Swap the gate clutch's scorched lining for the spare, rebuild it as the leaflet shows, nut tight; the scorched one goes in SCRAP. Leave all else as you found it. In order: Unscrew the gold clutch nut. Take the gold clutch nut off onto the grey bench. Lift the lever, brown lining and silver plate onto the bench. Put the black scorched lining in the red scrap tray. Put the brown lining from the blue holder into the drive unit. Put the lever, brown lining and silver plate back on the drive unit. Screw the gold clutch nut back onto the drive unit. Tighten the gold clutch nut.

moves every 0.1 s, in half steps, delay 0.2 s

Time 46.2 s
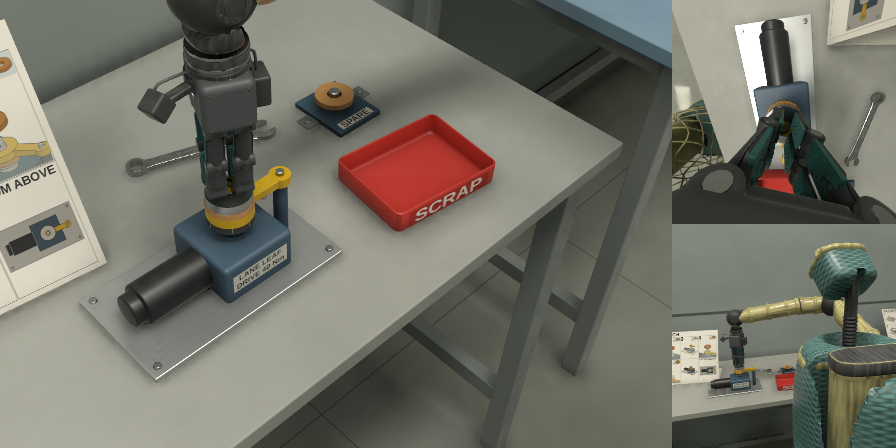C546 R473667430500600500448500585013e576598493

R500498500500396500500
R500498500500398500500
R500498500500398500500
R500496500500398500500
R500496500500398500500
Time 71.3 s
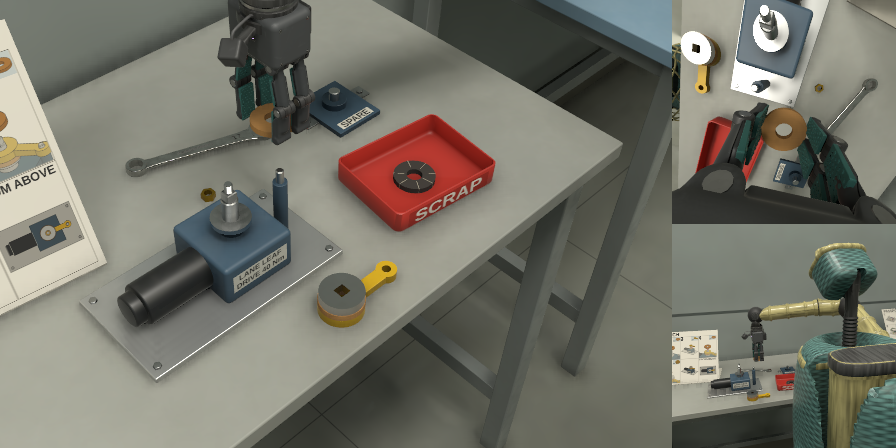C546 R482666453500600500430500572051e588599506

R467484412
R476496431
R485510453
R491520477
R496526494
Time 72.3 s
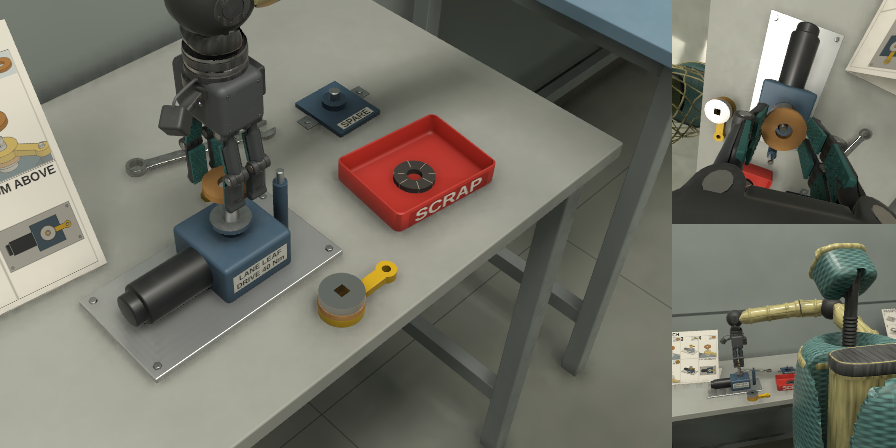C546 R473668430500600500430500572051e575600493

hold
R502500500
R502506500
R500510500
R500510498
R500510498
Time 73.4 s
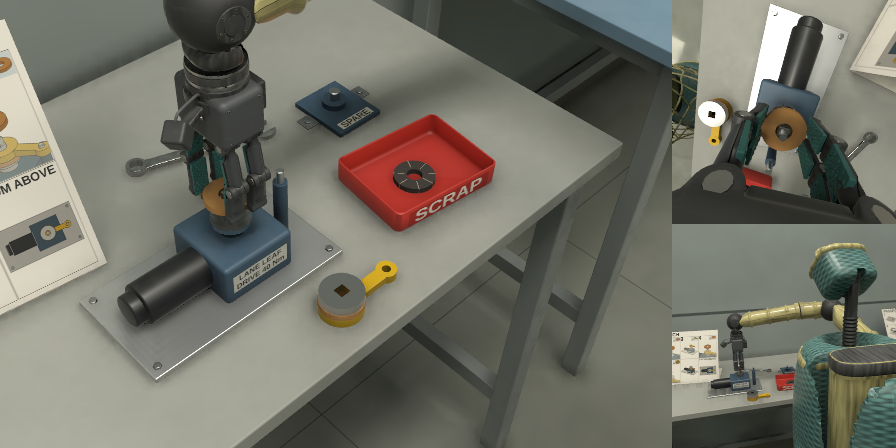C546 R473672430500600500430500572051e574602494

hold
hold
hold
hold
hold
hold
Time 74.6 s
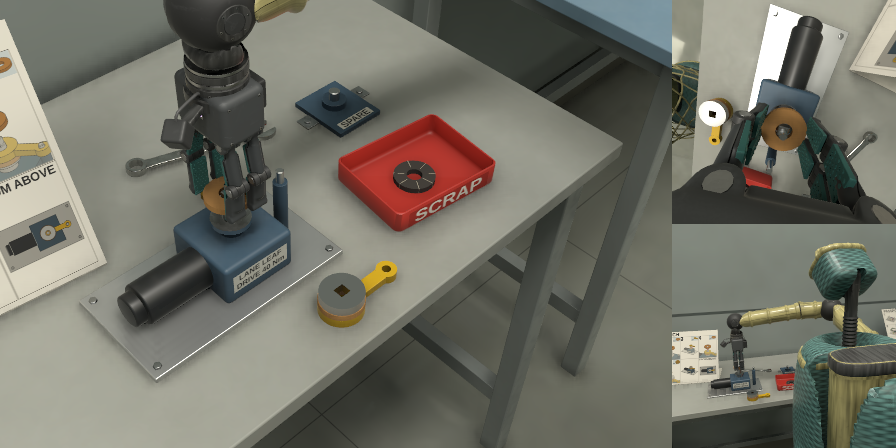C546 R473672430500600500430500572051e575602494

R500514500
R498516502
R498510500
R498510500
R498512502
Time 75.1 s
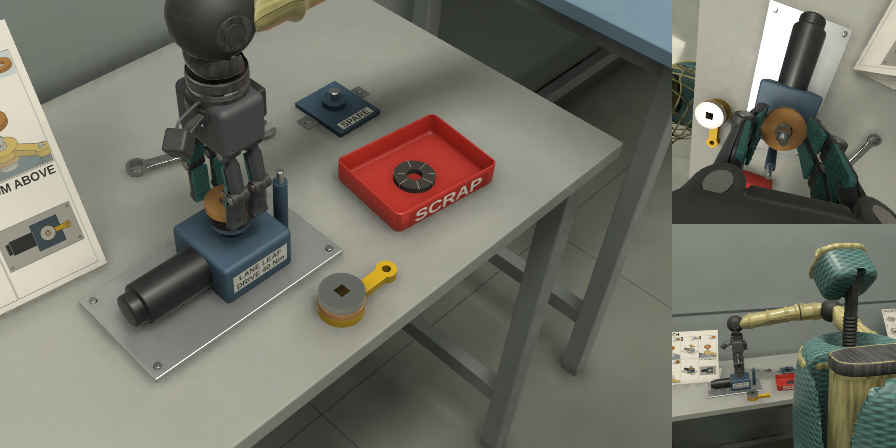C546 R473675430500600500430500572051e574603494

R498510502
R498510502
R498510500502500502500
R498510500
R498508502
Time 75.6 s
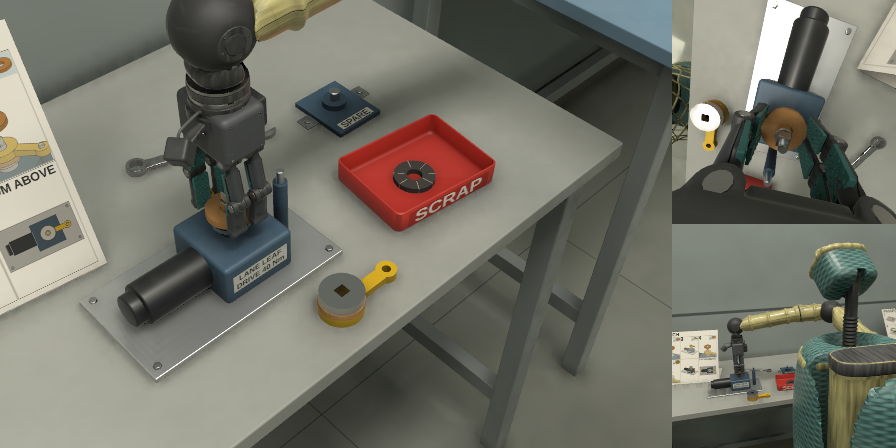C546 R473678430500600500430500572051e574605494

hold
R500500500
hold
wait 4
R498500502498500500519
hold
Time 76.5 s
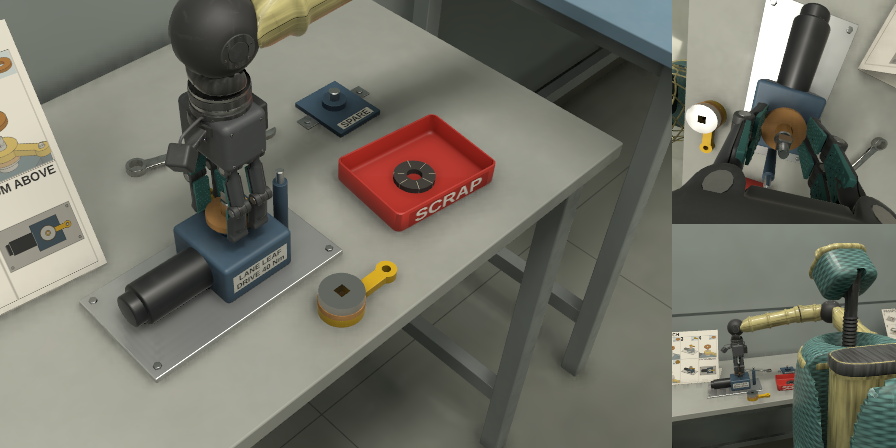C546 R473679430499600501430499572051e574605494

R498492502
R500480498
R504454496
R508434496
R523428489
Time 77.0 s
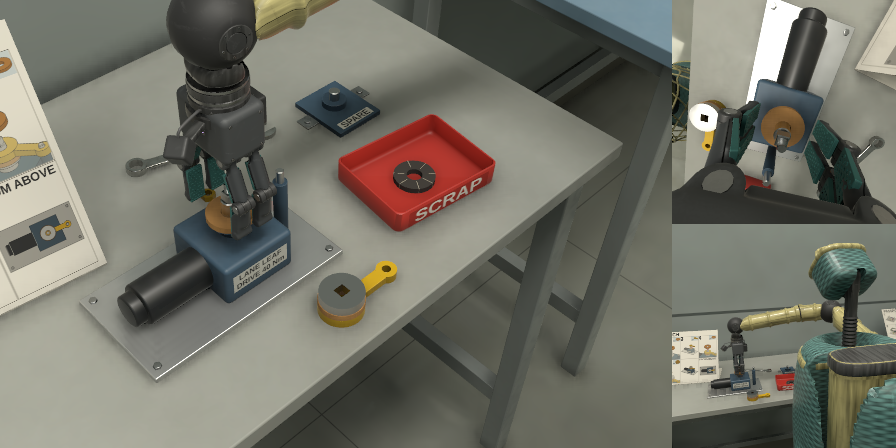C546 R473676430500600500430500572070e574604494

R541438480
R560470471
R574506466500500498515
R578538462
R576556464
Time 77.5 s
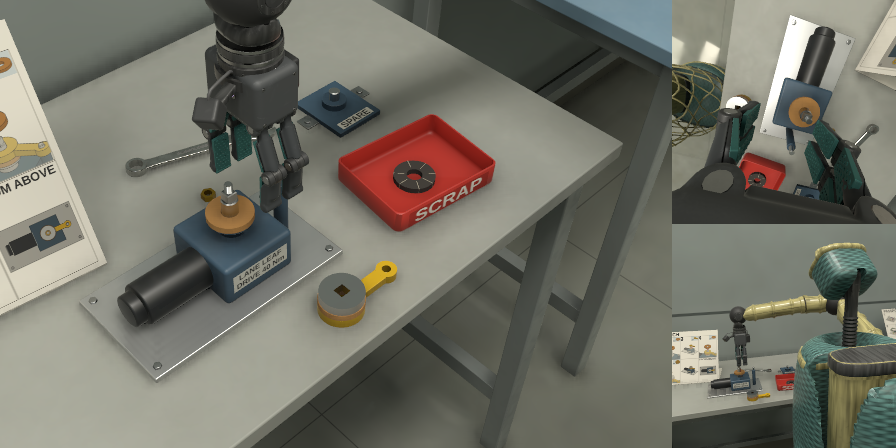C546 R486663424499600500430499572072e581594497

R570568466
R562572471
R547564477
R533552484
R517538491
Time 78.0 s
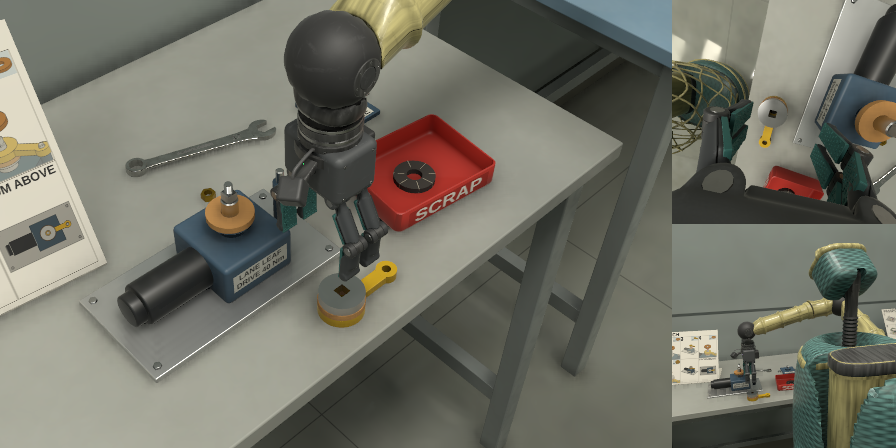C546 R503680415500600500430500572085e584597501

R504524496
R500512500
hold
hold
hold
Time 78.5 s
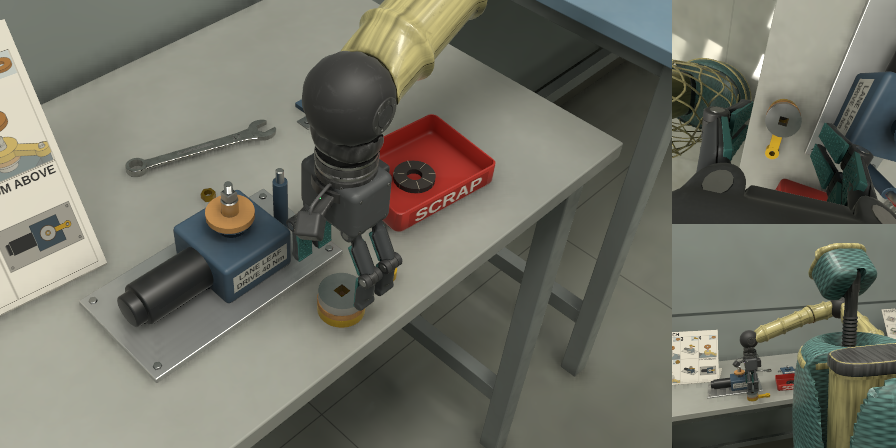C546 R505686414500600500430500572085e583600502

R500520500500500500485
R500540500
R500552500
R500552500
R500542498
R500526498e494520502
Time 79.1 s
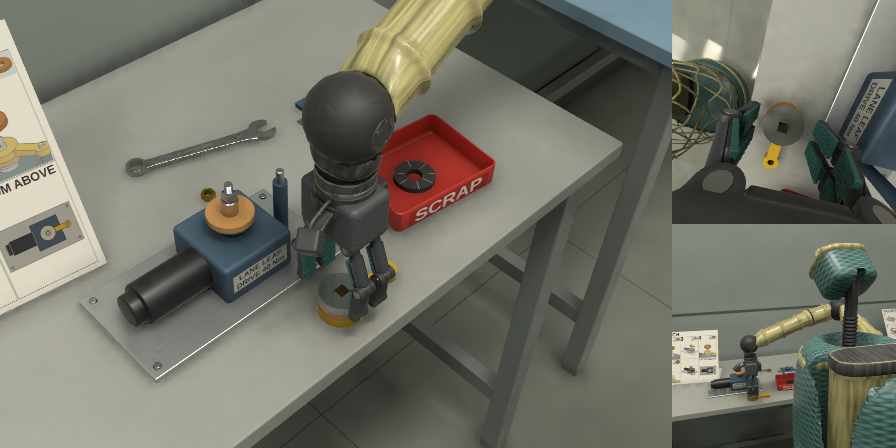C546 R505695414500600500430500572070e581605502

R500512500
hold
hold
R500500500500500500460
R500500500500500500460
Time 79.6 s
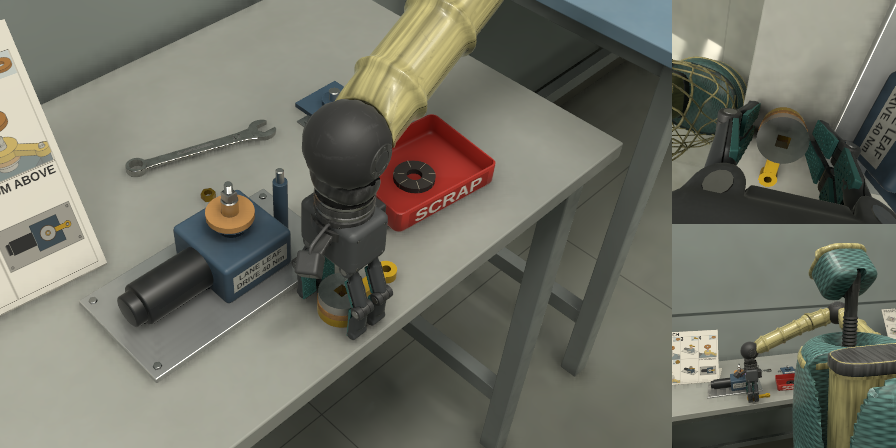C546 R505700414500600500430500572070e580607502

R500500500500500500460
R500500500500500500460
R500500500500500500490
R500500500500500500490
R500500500500500500490
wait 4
R500496500
R500488500
R498462500
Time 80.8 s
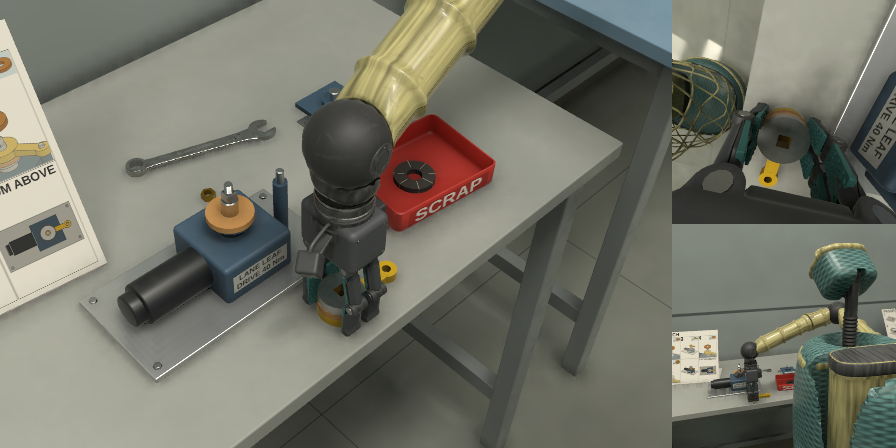C546 R505700414500600500430500572051e580607502

R496436502
R486412505
R475402513
R461402518
R449410523
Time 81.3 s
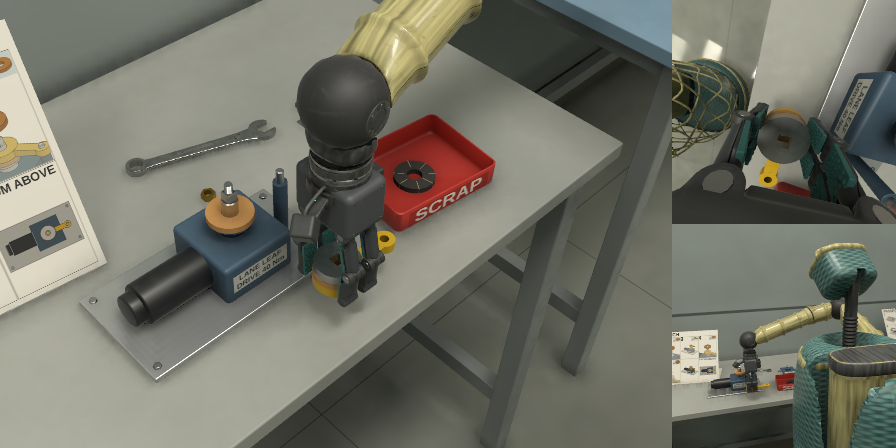C546 R503685415500600499430500572051e582601502

R436424529
R426436534
R418452540
R416470539502498502500
R430492532
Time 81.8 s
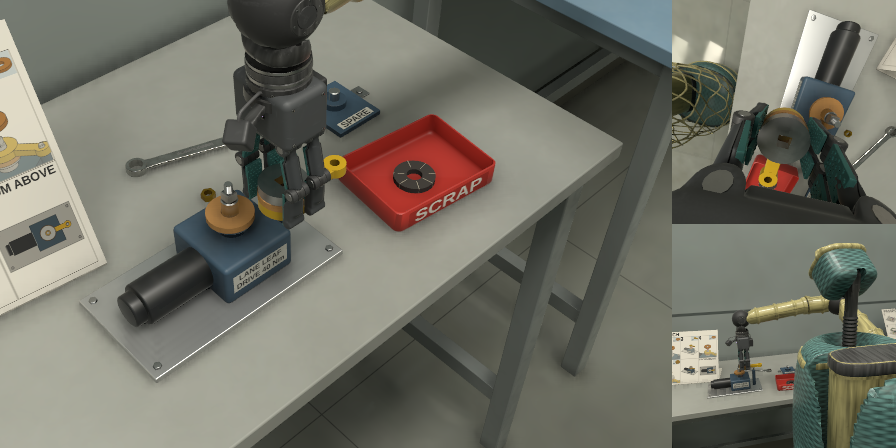C546 R486664423501600499430501572051e582594498

R449510523
R473520515
R494524504
R502524498
R502518498
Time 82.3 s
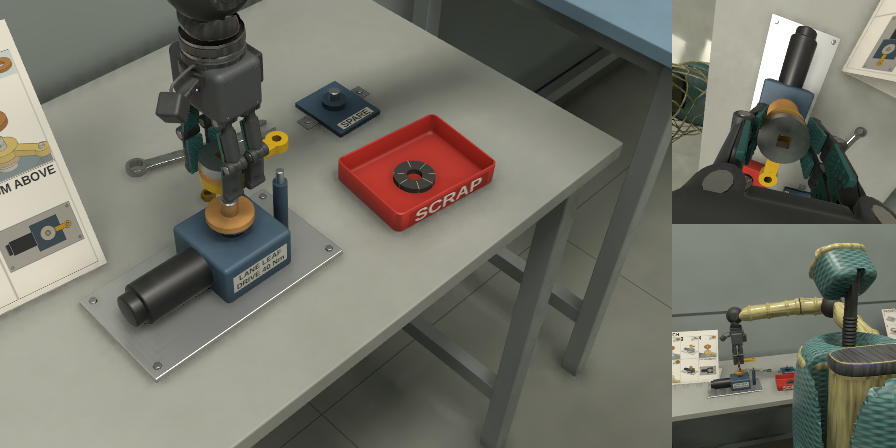C546 R472665430500600500430500571051e575598493

R500510500
R500502500
hold
hold
hold
hold
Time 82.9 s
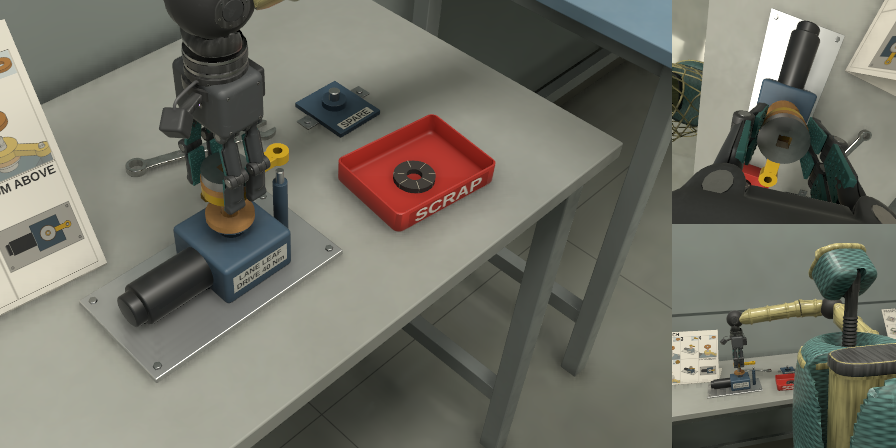C546 R473668430500600500430500571051e575599493

R500502498
R502506498500502500500
R502510500
R500508500
R500508500
R500508500
R502510500
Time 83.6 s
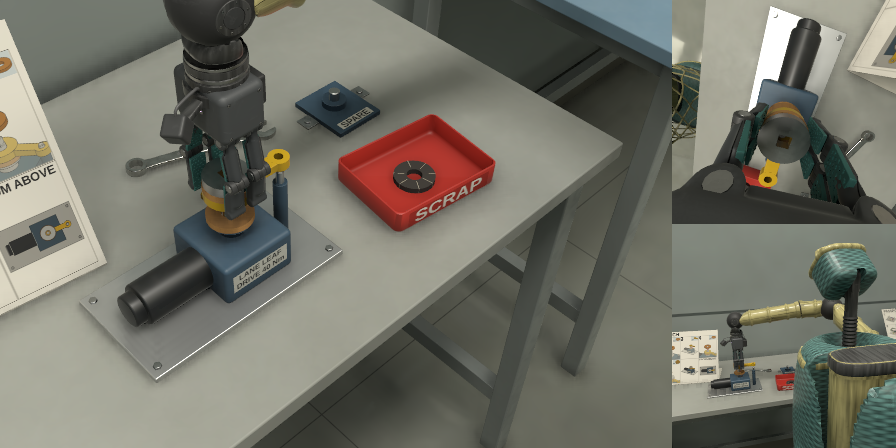C546 R473670430500600500430500572051e575600493

R502510500
R502514498
R500498500
hold
hold
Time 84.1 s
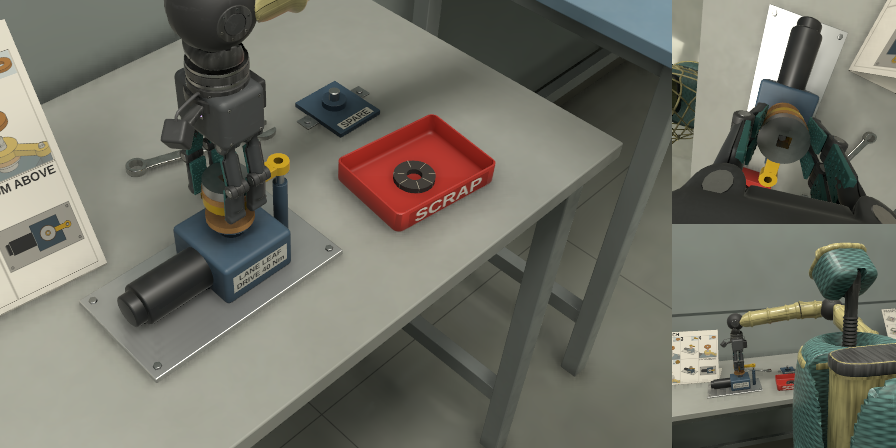C546 R473672430500600500430500572051e575601493

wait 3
R502496498
R502492498
R500492500
R500500500
R500508500500498500500
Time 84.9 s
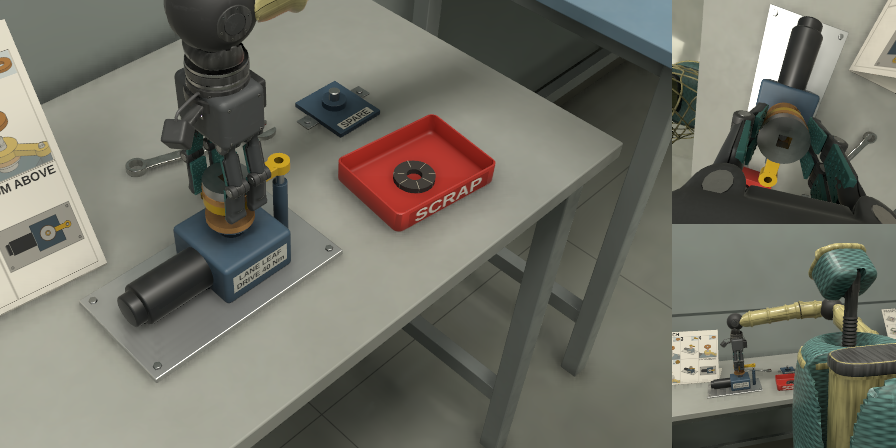C546 R473671430500600500430500572051e575601493

R500510500
R500510500
R498514500
R498510500
R498508500
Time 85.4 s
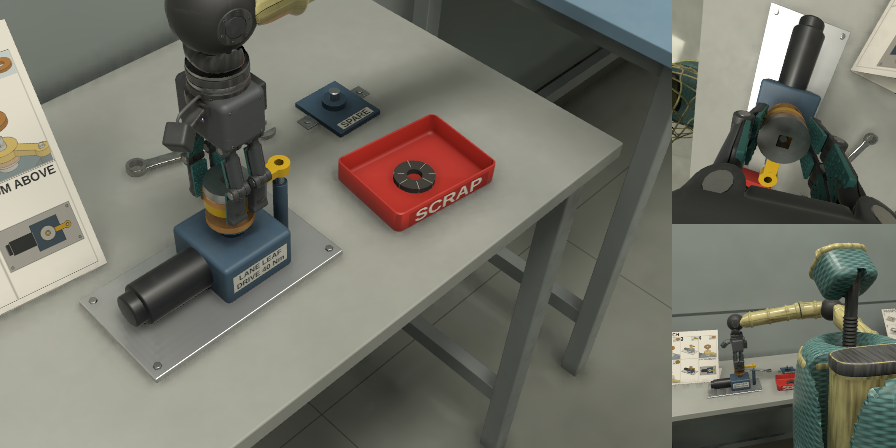C546 R473673430500600500430500571051e574602494

R498510500
R498510500
R498508500
hold
hold
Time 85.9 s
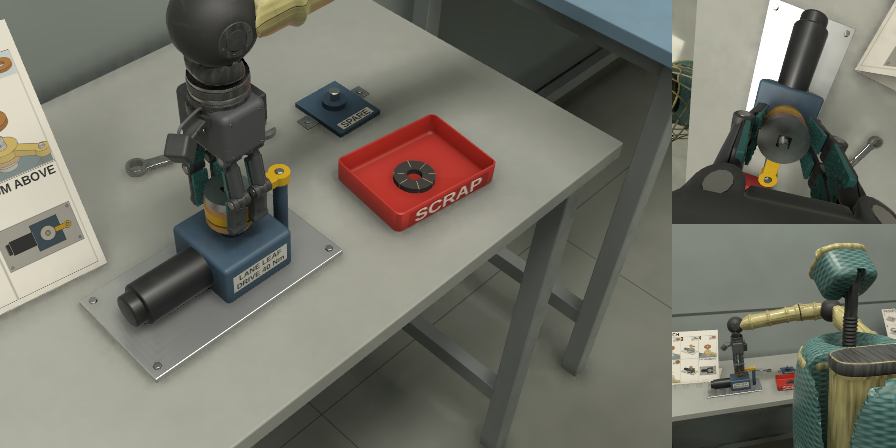C546 R473676430500600500430500571051e574603494

R498502500500500500519
hold
R500500500
hold
R500496500
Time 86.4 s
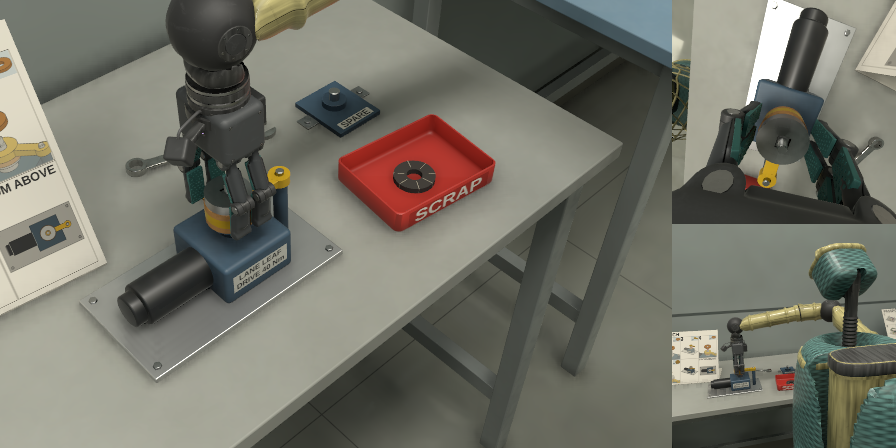C546 R472677430500600500430500571070e574604494

R500486500
R500474500
R500464498
R500458500
R497448510
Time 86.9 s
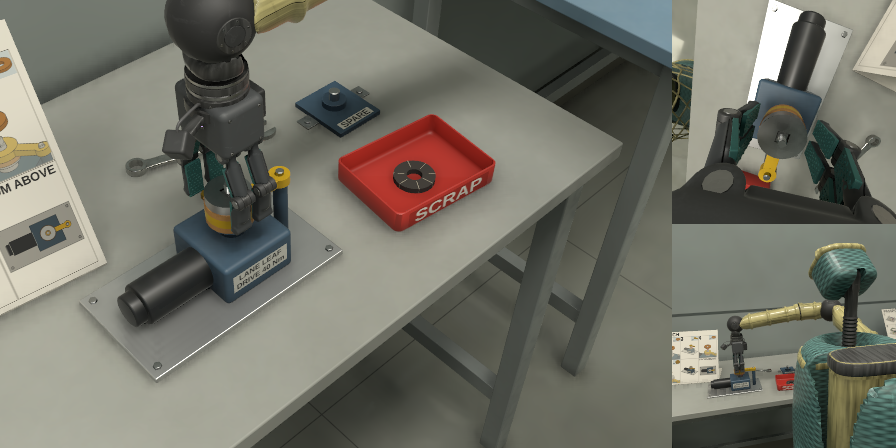C546 R473673430500600500430500571070e575601493

R493442524500500500490
R483456545
R474480567
R469512580
R471538581
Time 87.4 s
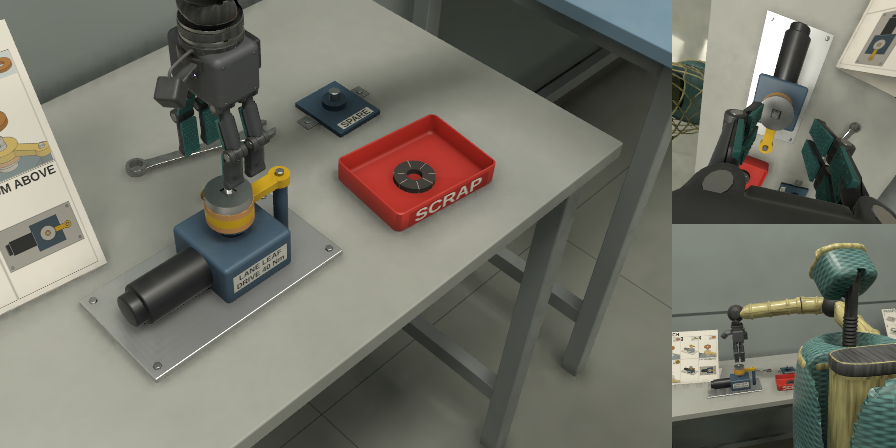C546 R470660437500600500430500571060e577598494

R474560571
R479574557
R484586541502502500500
R488586529
R493576516
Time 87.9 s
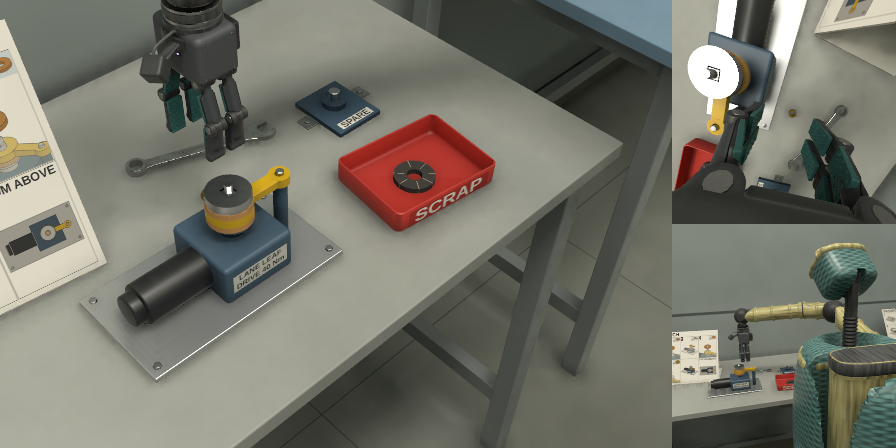C546 R463674456500600499430500571060e576609498

R498560506
R500540502
R502522500
R502510498
hold
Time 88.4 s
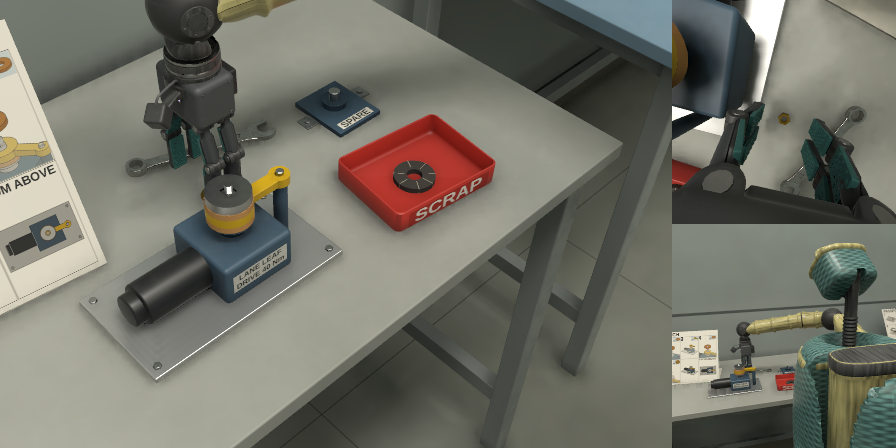C546 R462691459500600500430500572060e574616499

hold
hold
R500518500500502500468
R500536498
R498540498498502500500
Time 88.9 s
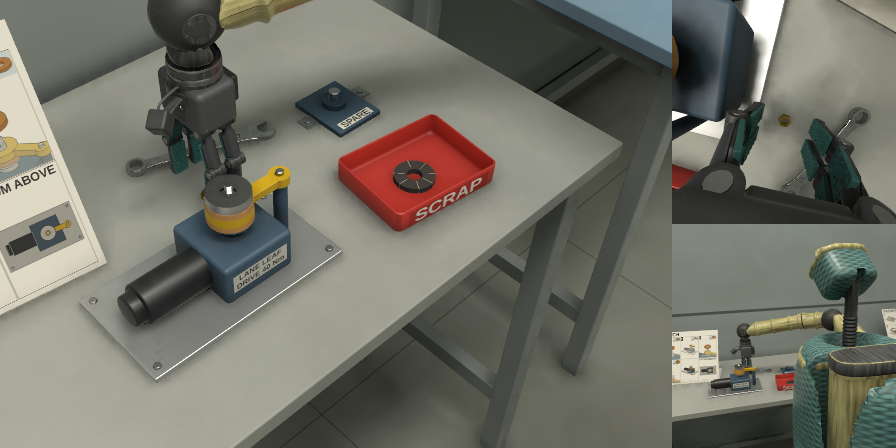C546 R462693459500600500431500572057e574617499

R498528500
R502514500
hold
R500498500
R500498500502500500472
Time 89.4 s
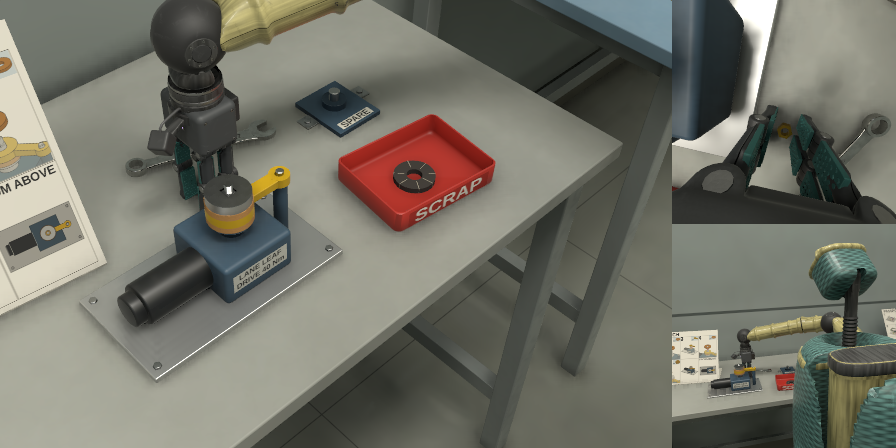C546 R462699459500600499431501573028e574621500

hold
hold
hold
hold
hold
R500496500
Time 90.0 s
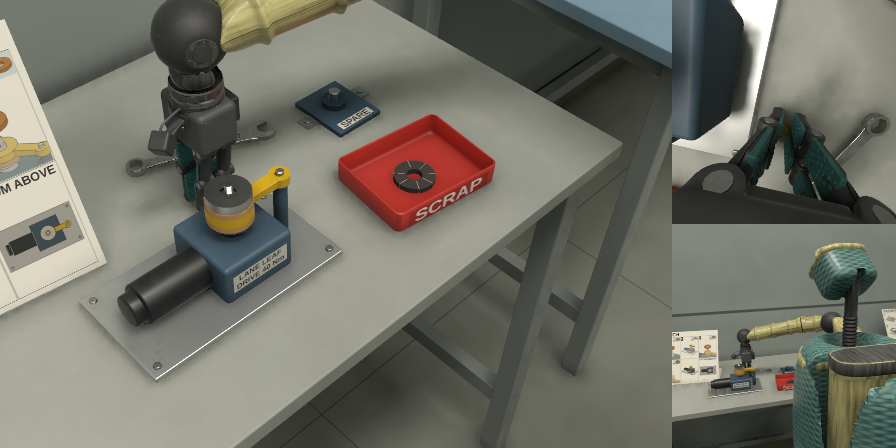C546 R462699459500600500431500573013e574620499

R500488500500494500500
R500468498500464500500
R500450496500432500500
R502438494500414500500
R505436490498406500500
R507436484500404500500
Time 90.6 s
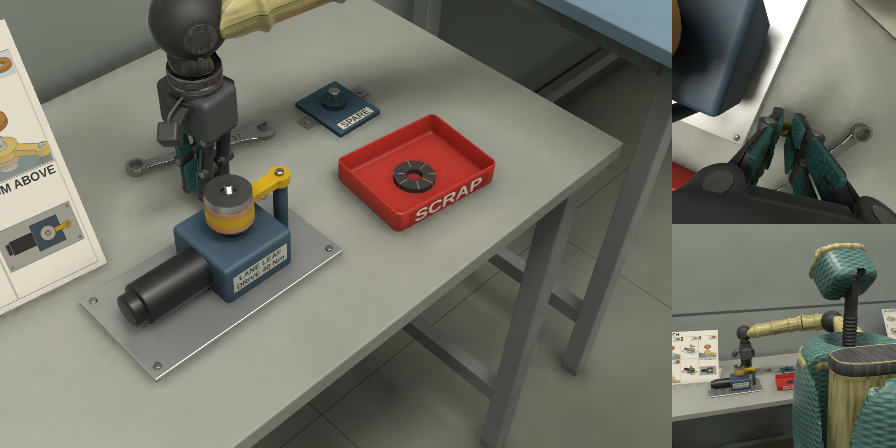C546 R462691458500600500411500545013e575617500

R507436480500404500500
R510438472500404500500
R512444469500404500500
R514448463500402498500
R516450457500402498500
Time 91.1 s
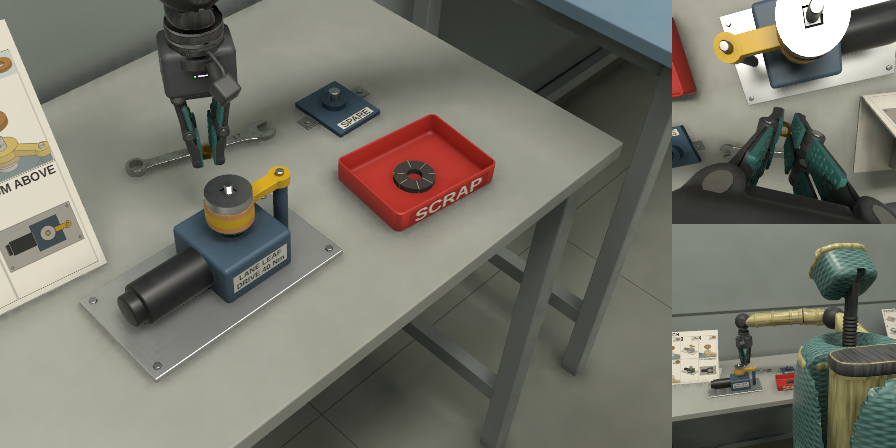C546 R464674453499600500410499457013e576612500

R519456453500404500500
R519464449500404500500
R521472443500404500500
R521482441500406500500
R521496447500412500500
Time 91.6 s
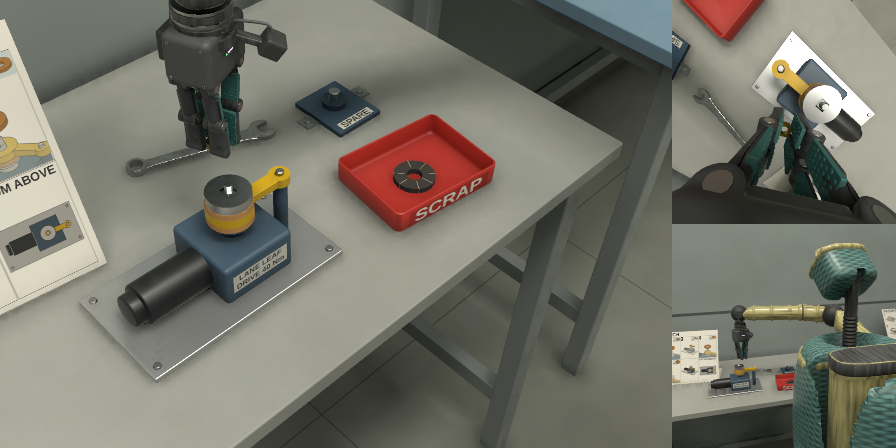C546 R469662441500600500479500402013e575610498

R518510457500426498500
R509516476500456498500
R503518490498484500500
R500512498
hold
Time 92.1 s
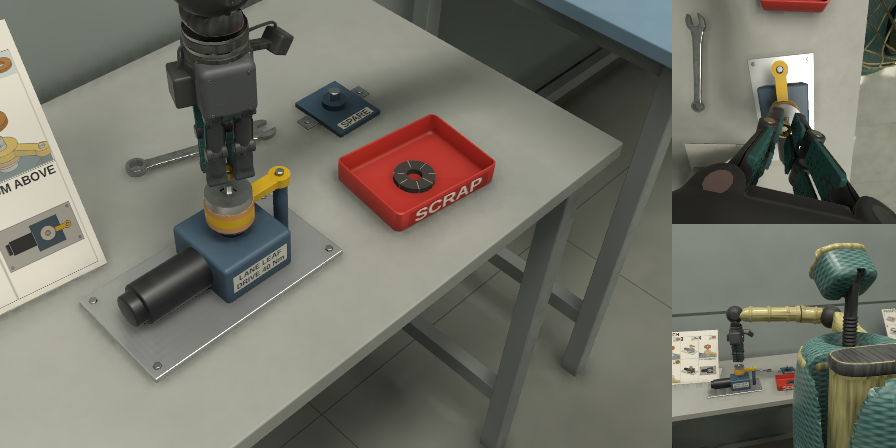C546 R473663430500600500541500409013e573613497

R500500500500500500500
hold
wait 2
R500502500
R500506500
R500510502502500500500
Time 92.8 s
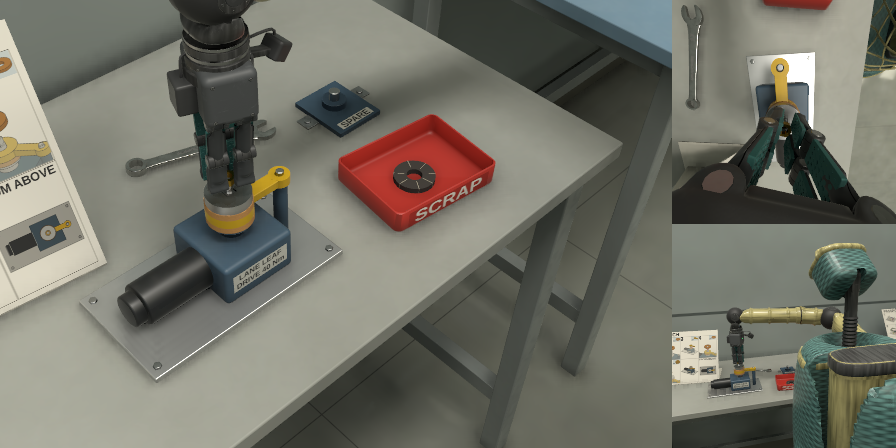C546 R473664430500600499541500409013e573614497

R500510500
R500508498
R500508500
hold
hold
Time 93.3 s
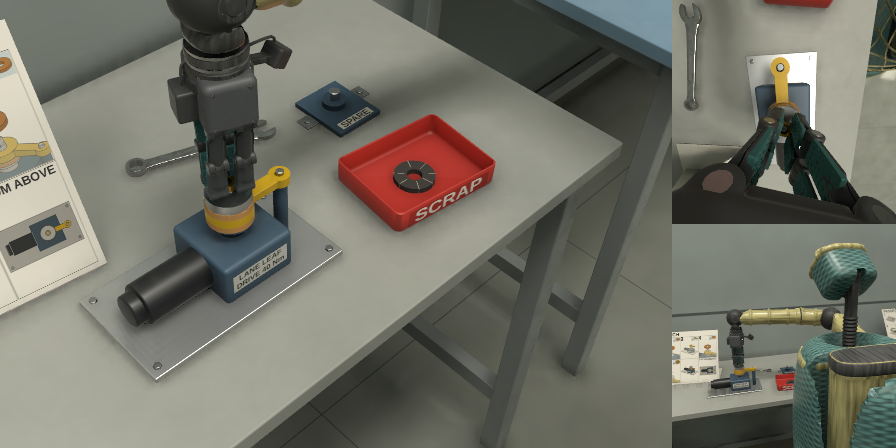C546 R473667430500600500541500409013e573614497

R500504500500544500500
R500502500500588500500
R500502500500604500500e502488498
R500500500500604500500
R500500500500604500500
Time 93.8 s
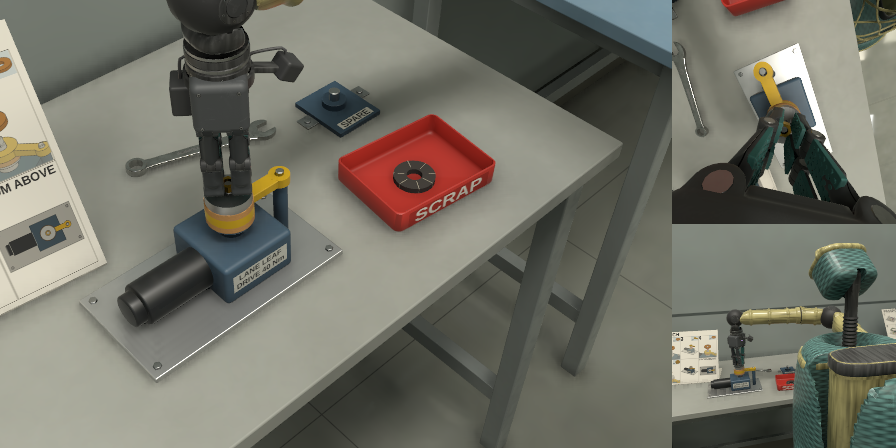C546 R473667430500600500490500400013e574612497

R500500500500604500500
R500500500500604500500
R500500500500604500500
R500500500500604500500
R500500500500604500500
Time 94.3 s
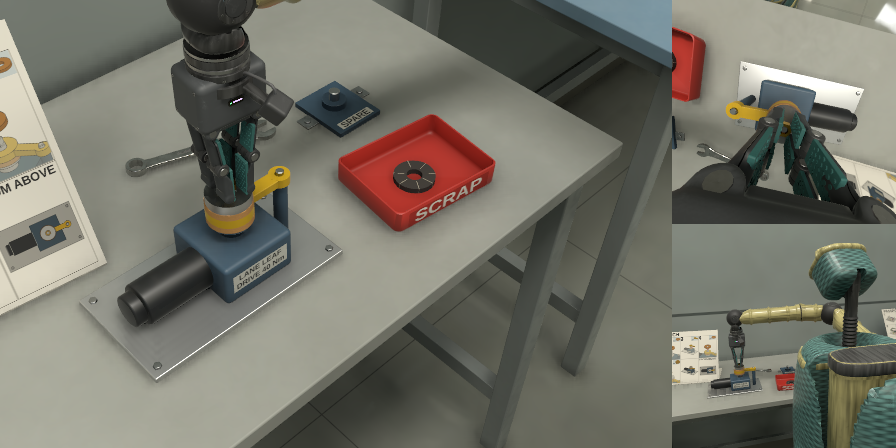C546 R473667430500600500412500453013e574606495

R500500500500604500500
R498500500500604500500
R498500500500604500500
R498500500500606500500
R498500500500606500500
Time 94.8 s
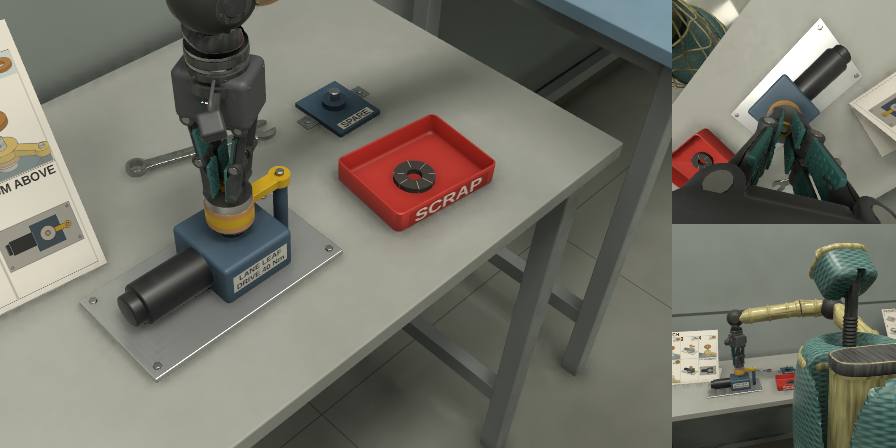C546 R473667430500600500412500547013e575598493

R498500500502604500500
R500500500502604500500
R500500500500604500500
R500500500500604500500
R500500500502606500500
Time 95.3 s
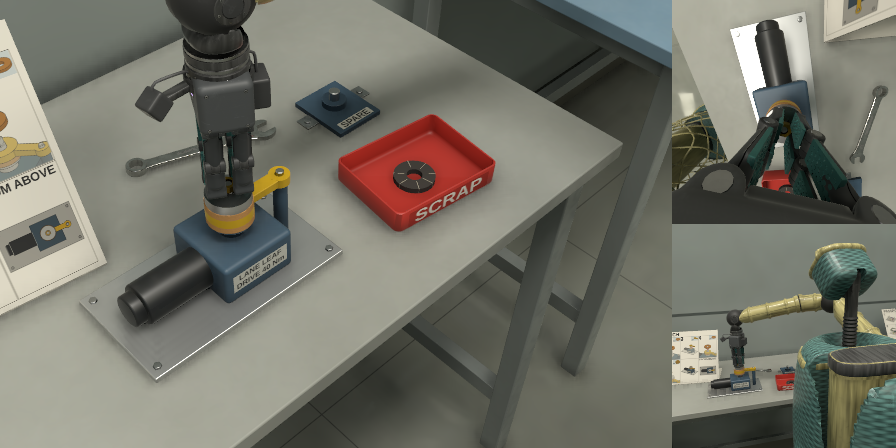C546 R473667430500600500491500600013e577589489

R500500500502608500500
R500500500500608500500
R500500500500610500500
R500500500502610500500
R500500500502610500500e505450454
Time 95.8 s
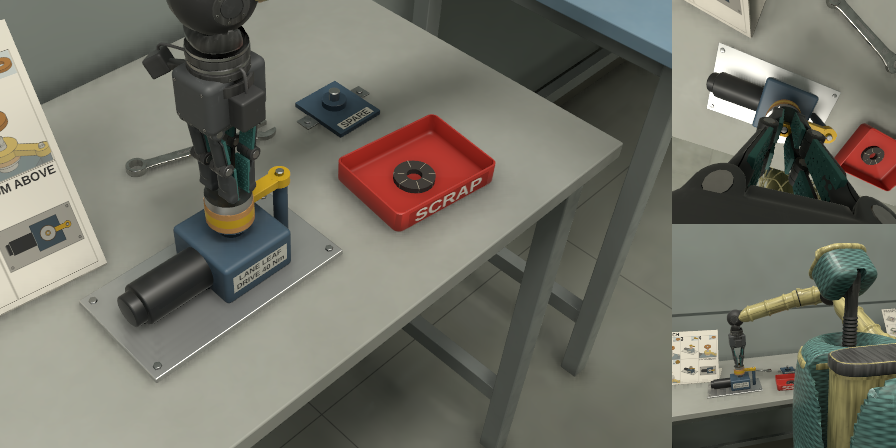C546 R473667430500600499580501560013e578578481

R500500500500608500500
R500500500500608500500
R500500500500610498500
R500500500500610498500
R500500500502608500500e502456434
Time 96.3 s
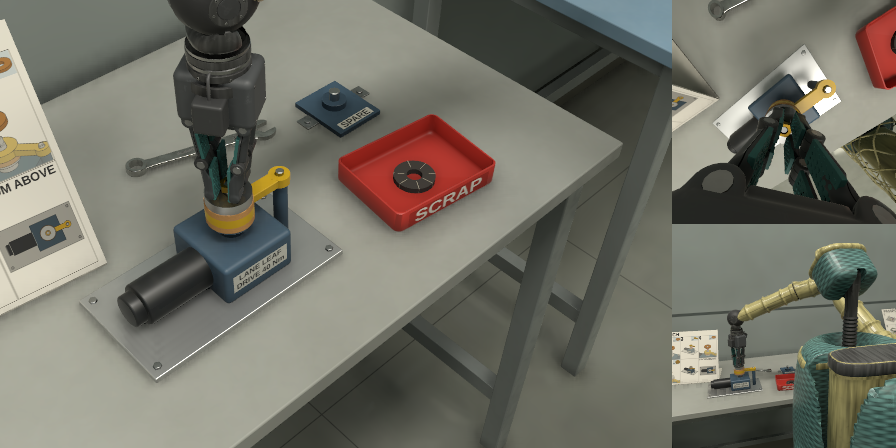C546 R473667430500600499592500461013e579566469

R500500500502598500500
R500500500502560500500
hold
hold
R500500500500500500514
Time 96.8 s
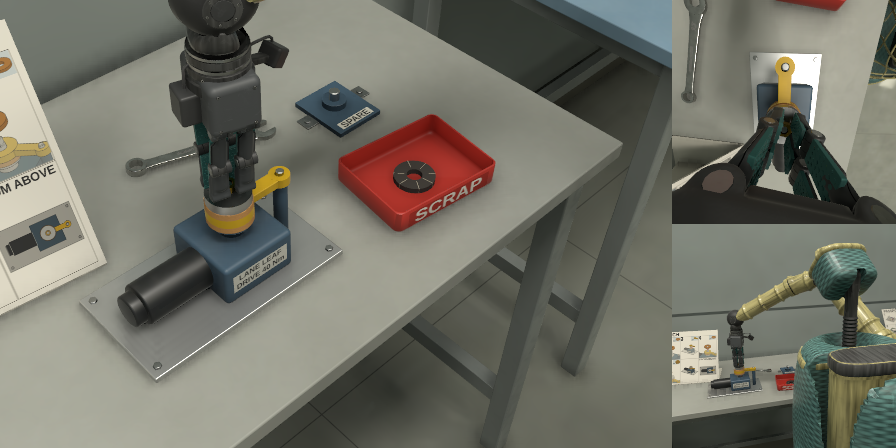C546 R473668430499600500548500412013e579559458

hold
hold
hold
hold
R500500500500472500500
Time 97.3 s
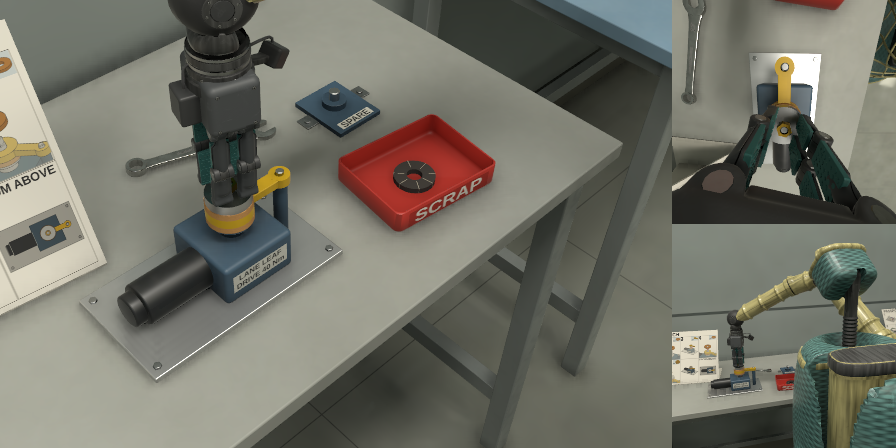C546 R473668430499600500548500412027e579559458

R500500500500428500500
R500500502500402500500
R500500502500394500500
R500500500500394500500e495538548
R500500498500394500500
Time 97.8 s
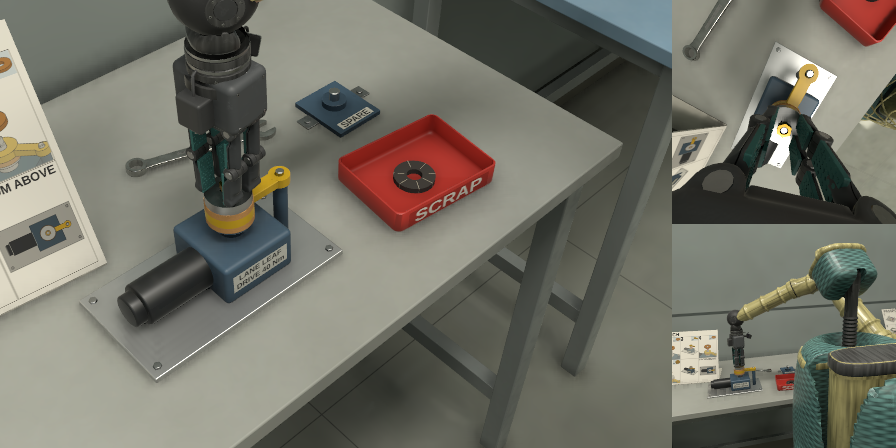C546 R473667430500600500591500459027e579566469

R500500498500394500500
R500500500500394500500
R500500500500394500500
R500500500500394500500
R500500500500394500500
